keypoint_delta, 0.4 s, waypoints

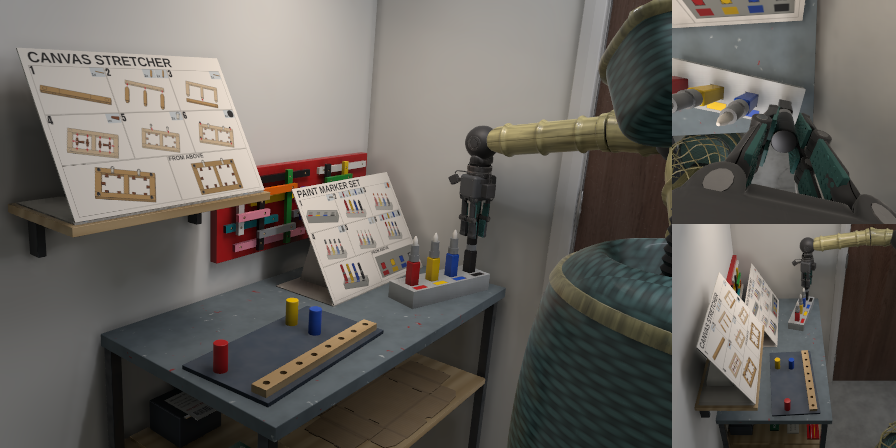R 387 406 1581, 1 100 0, 85 -1 53, 24. Base. Camera 1368, 1 25 97, 100 -5 0

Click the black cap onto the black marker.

R500501500488500493512499507 B500500500
